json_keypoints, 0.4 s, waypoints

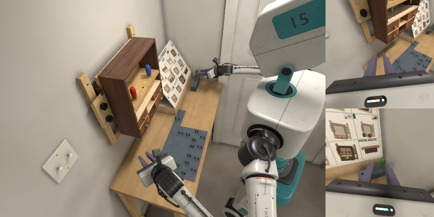R 647 -439 111, 87 -15 -48, -18 -98 -2, 38. L 416 408 309, 79 -30 -53, -36 -93 0, 22. Base. Camera 13 678 1040, 49 -51 -70, -79 -60 -11
{"right": {"points": [543.3, -421.1, 168.2, 652.4, -410.3, 111.4, 642.0, -467.5, 110.3]}, "left": {"points": [321.2, 444.2, 372.6, 409.0, 388.6, 308.9, 423.9, 428.0, 309.1]}, "base": [0.0, 0.0, 0.000]}

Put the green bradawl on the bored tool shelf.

{"right": {"points": [546.9, -427.2, 160.5, 656.5, -421.6, 104.1, 644.0, -478.3, 104.0]}, "left": {"points": [321.1, 444.2, 372.5, 408.9, 388.7, 308.8, 423.9, 428.0, 309.0]}, "base": [0.1, 0.0, 0.000]}
